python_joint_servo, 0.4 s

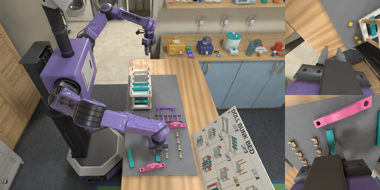R joints 131 40 14 98 -41 -55 124, 505 -355 23, 0 0 -100, -100 -4 0, 19. L joints 133 63 52 106 -39 -105 27, 480 320 190, 0 -1 -100, -66 -75 0, 30. Torso joints 704. Base. Camera 434 -801 926, 0 69 -72, 100 -1 -1
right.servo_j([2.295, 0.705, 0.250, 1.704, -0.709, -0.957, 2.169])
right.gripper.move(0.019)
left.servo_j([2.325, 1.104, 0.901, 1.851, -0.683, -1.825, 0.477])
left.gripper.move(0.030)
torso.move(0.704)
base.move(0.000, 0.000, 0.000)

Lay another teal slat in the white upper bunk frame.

right.servo_j([2.329, 0.702, 0.252, 1.715, -0.698, -0.991, 2.180])
right.gripper.move(0.000)
left.servo_j([2.325, 1.105, 0.901, 1.852, -0.683, -1.825, 0.477])
